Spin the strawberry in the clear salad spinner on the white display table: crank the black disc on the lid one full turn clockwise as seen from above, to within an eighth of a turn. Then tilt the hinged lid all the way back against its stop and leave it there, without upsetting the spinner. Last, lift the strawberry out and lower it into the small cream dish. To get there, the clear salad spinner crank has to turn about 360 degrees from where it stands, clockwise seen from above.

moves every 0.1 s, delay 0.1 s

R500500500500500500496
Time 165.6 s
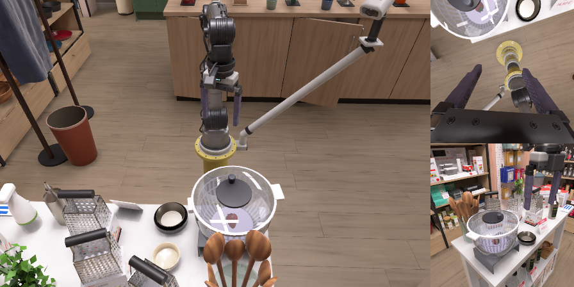C543 R502628415500600497409501541080e498584488

R501502494500498500500
R503504484500496500489
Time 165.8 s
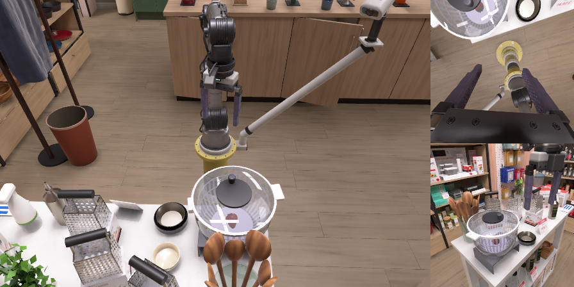C543 R502629414500600497408501540076e498584487

R506506473501493500500
R508508464501491500493
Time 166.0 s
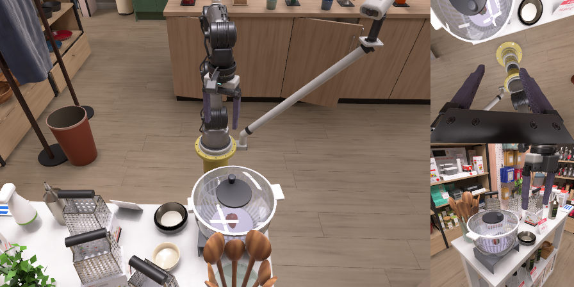C543 R503630408500600498407501536069e498583481

R508510460501489500500
R508511459501489500493
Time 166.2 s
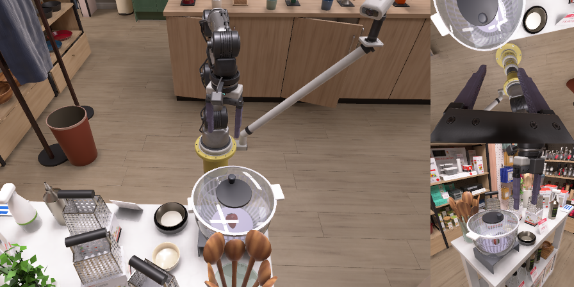C543 R505631402500600498405501530062e499583476

R509511459501489500500
R509510460500489500497
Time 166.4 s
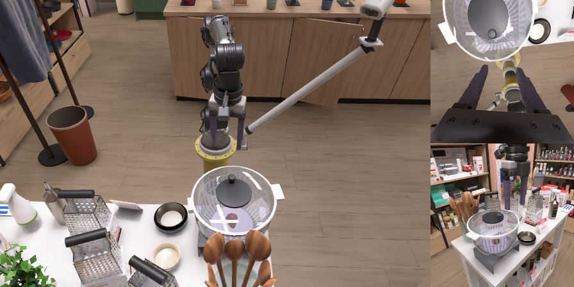C543 R507635390500600500402500520055e500585462

R507508466500491500500
R505506474500493500500
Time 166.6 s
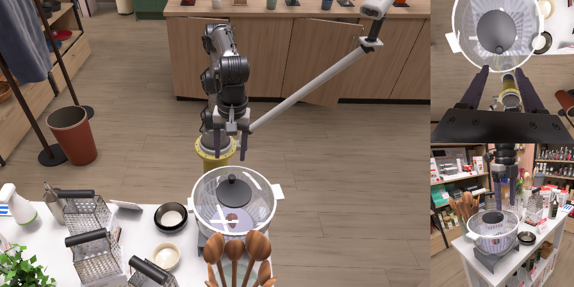C543 R508636382500600500401500512052e501587454

R503504485500496500500
R501501494
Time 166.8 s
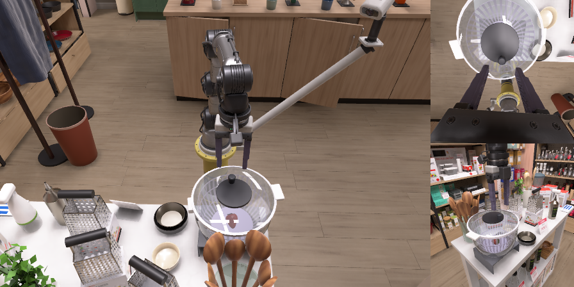C543 R509637379500600500400500509052e501588451

hold
hold
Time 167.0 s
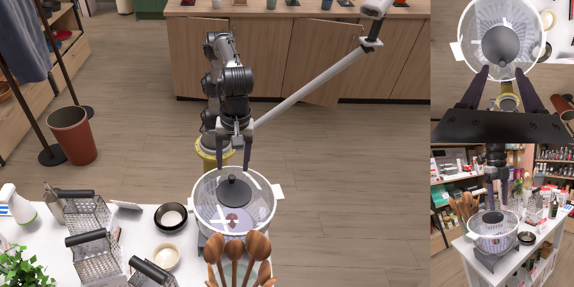C543 R509637378500600500400500509052e502589449

R500502501500500500492
R500510500
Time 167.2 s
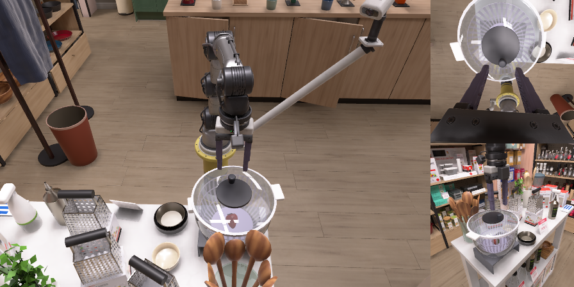C543 R509637378500600500400500509052e502589449

R500517500500500500488
R500520500
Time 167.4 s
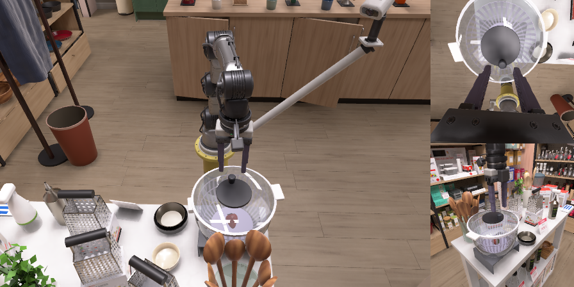C543 R509641378500600500400500509037e502589450

R500519500500500500496
R500516500
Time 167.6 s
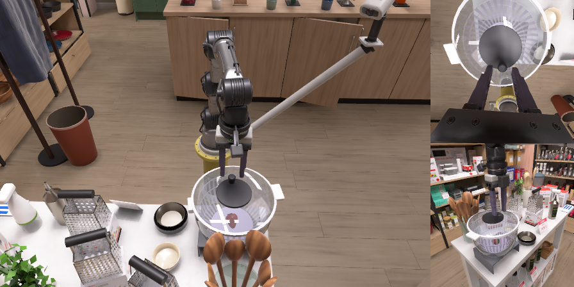C543 R509645378500600500400500509033e502589450

R500512500
R500506500
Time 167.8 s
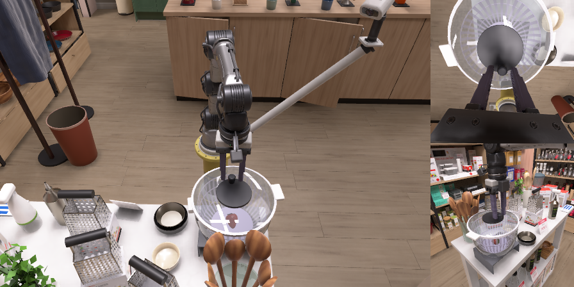C543 R509649378500600500400500509033e502589451

hold
hold
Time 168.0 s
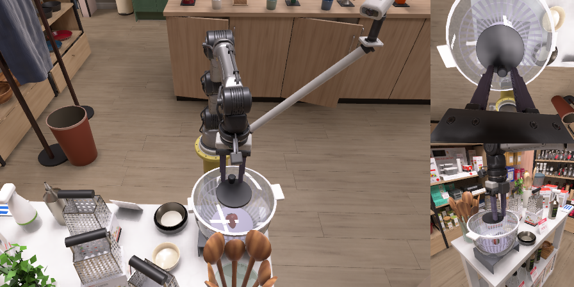C543 R509649378500600500400500509033e502589451

R500500500500500500467
hold
hold
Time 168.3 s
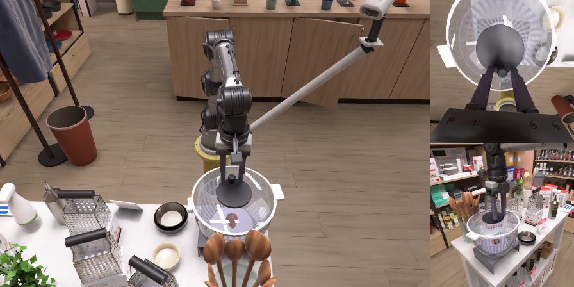C543 R509649378500600500400500509032e502589451

hold
hold
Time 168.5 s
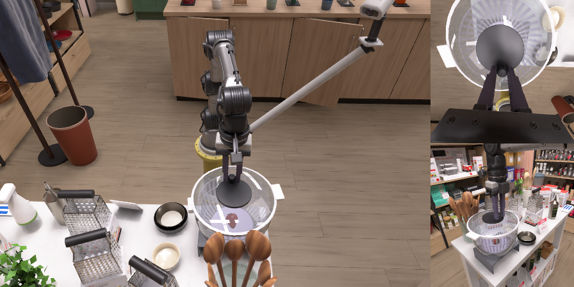C543 R509649378500600500400500509020e502589451

hold
R501501500500504500500
R503502500500509500500
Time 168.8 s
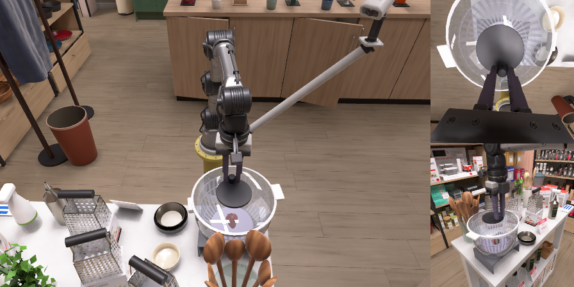C543 R509649378500600500401500511020e502589451

R505502500500517500500
R508502500500525500500
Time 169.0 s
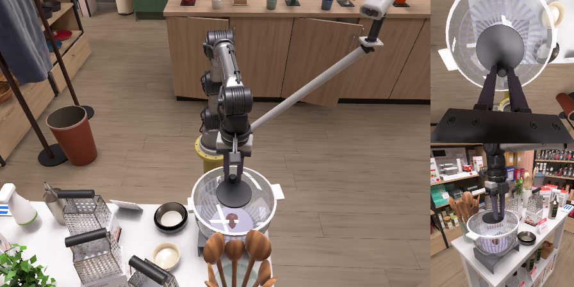C543 R510649378500600500403500523020e502589451

R511502499500535500500
R513502497500544500500
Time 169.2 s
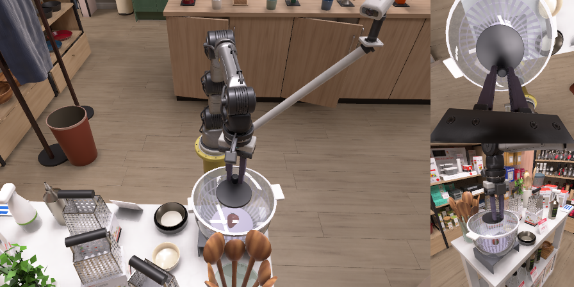C543 R513649378500600500411500546020e503589450

R514502493500550500500
R514502490500555500500
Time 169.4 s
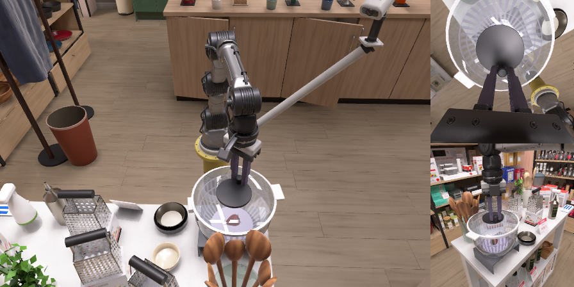C543 R515649377500600500427500569020e503589450

R512502486500557500500
R509502484500557500500
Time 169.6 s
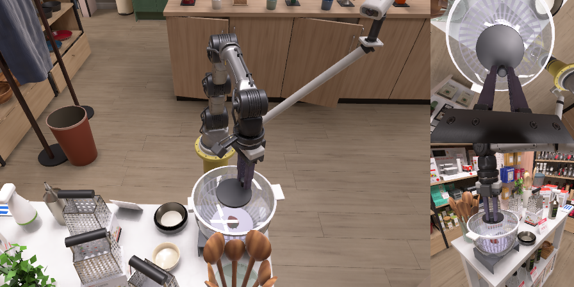C543 R518649374500600500472500596020e505591445

R504502483500558500500
R501502482500558500500
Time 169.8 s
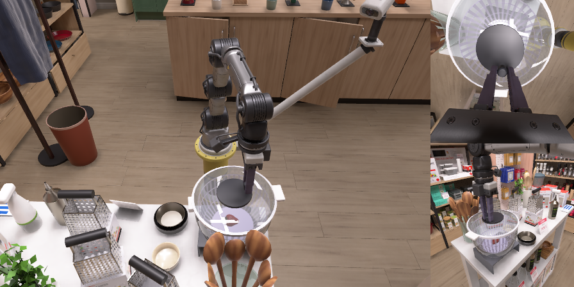C543 R519649371500600500504500600020e505592444

R497502483500557500500
R493502484500557500500
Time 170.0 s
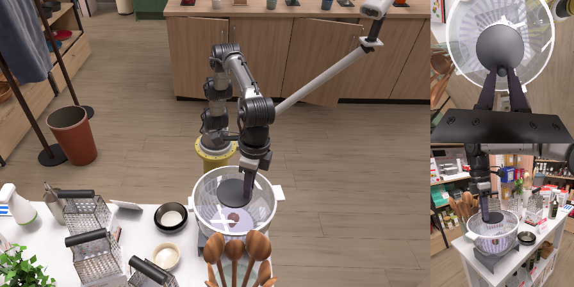C543 R519649367500600500546500589020e506593440

R489502485500558500500
R487502488500558500500
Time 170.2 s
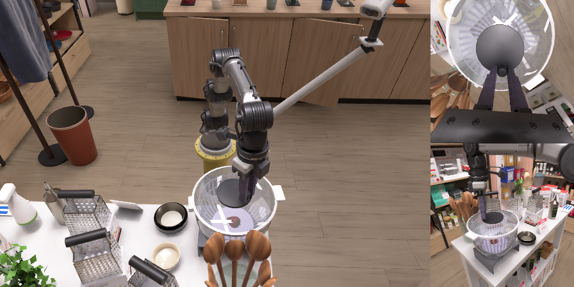C543 R517649363500600500585500552020e506596435

R485502491500557500500
R483502494500557500500
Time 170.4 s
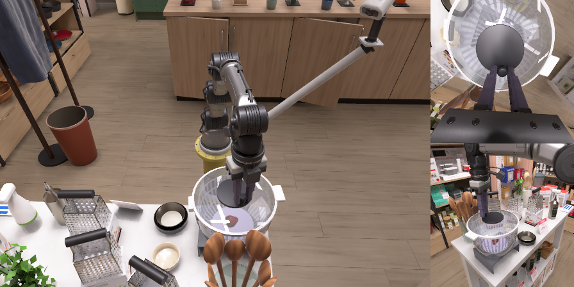C543 R514649362500600500597500522020e505596434

R482502498500558500500
R482502501500558500500
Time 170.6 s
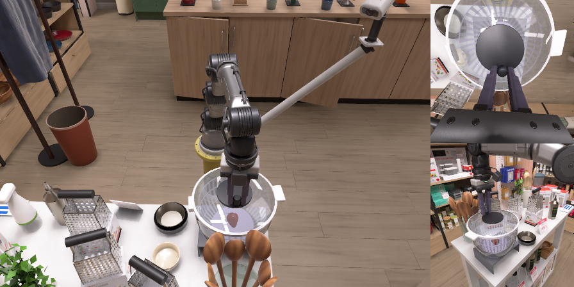C543 R510649361500600500595500469020e503597433

R483503505500558500500
R484503509500558500500
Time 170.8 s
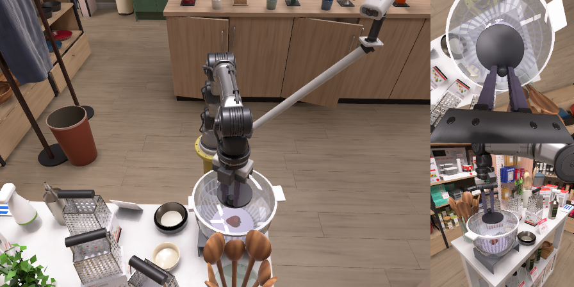C543 R507649362500600500580500440020e502597433

R487503512500557500500
R490503514500557500500
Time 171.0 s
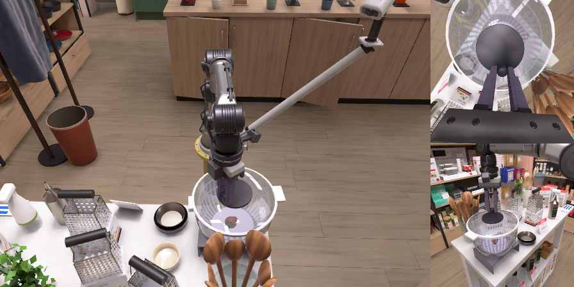C543 R504649364500600500547500412020e501595435

R493503516500558500500
R497503517500558500500
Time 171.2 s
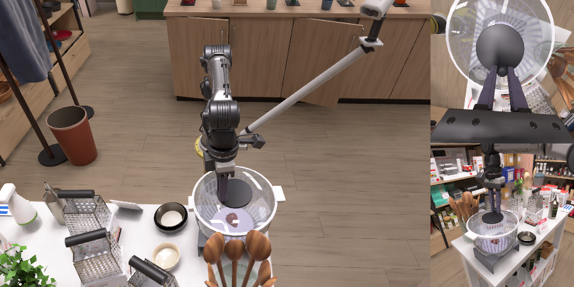C543 R502649367500600500506500400020e500594439

R501503517500557500500
R504503516500557500500
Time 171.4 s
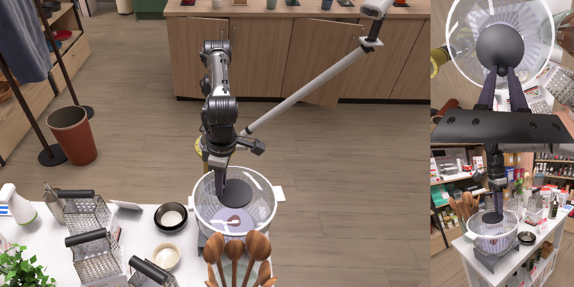C543 R502649371500600500463500407020e500592443

R507503514500553500500
R509503511500547500500
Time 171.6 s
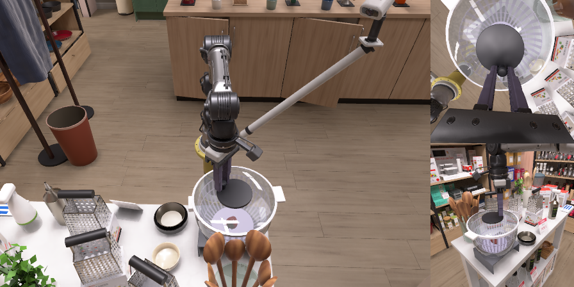C543 R503649374500600500428500430020e500590446

R508503507500536500500
R506503504500525500520
